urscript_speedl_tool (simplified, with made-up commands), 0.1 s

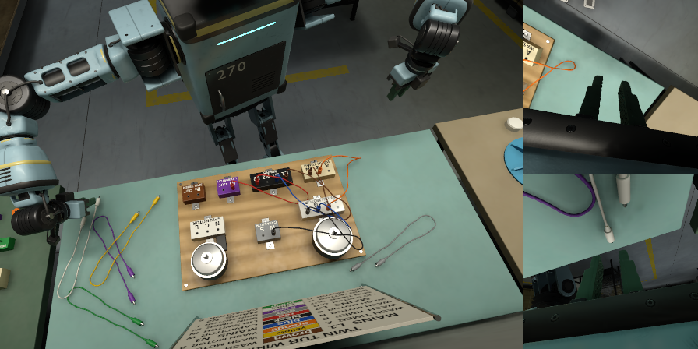R -599 863 387, 2 81 59, -100 1 3, 23. L 360 682 629, -7 99 13, 89 1 46, 23. Base. Camera 916, -4 88 48, 100 5 0

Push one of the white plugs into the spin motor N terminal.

right: speedl(in_tool([0.047, 0.004, 0.106, 0.05, -0.27, 0.01]), a=5)
right: rq_move(202)
left: speedl(in_tool([0.000, 0.000, 0.000, 0.00, 0.00, 0.00]), a=5)
left: rq_move(202)
set_base([0.000, 0.000, 0.00])
